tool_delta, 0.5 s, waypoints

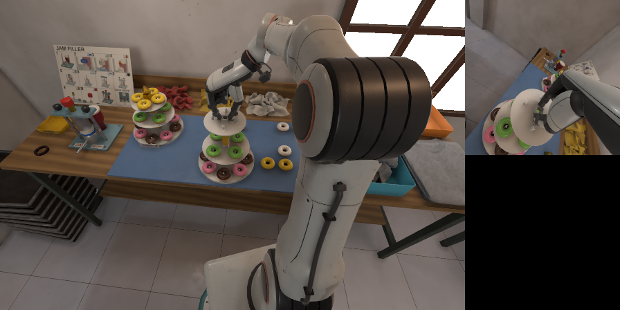R -31 463 573, -1 100 0, -99 -1 12, 9, tips 21 42 176, 22 82 178, 10 64 89, -14 61 79, -31 60 72. Base. Camera 726, 0 76 65, 100 0 0

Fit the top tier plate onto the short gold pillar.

R500497516501501500491t502516495i503485494m500500500r500500500l501500500 B500500500
